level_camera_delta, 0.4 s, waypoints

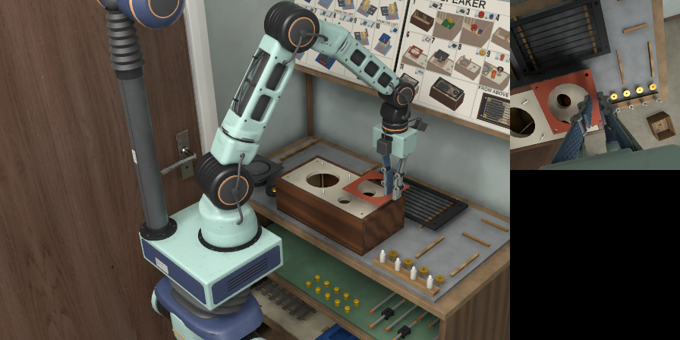R 292 925 1421, 0 100 0, 66 0 -75, 15. Base. Camera 1090, -4 51 86, 100 7 0

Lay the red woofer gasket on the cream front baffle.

R402500582500500501498 B500500500
